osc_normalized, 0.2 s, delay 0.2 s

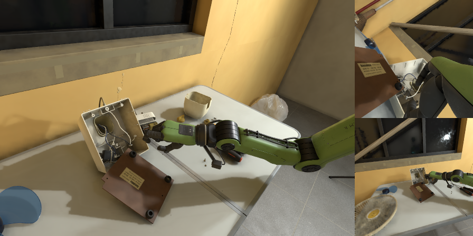R 628 -306 785, 64 -28 -72, 77 16 62, 20, tips 17 23 107, 17 71 108, 6 44 74, -10 40 66. Camera 638 169 1211, -12 -82 -55, -99 5 15

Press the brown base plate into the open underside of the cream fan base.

[-0.075, 0.084, -0.018, -0.073, 0.135, 0.018, 0.57, 0.000, 0.000, 0.000, 0.000, 0.000, 0.000, 0.000, 0.000, 0.000, 0.000, 0.000, 0.000]
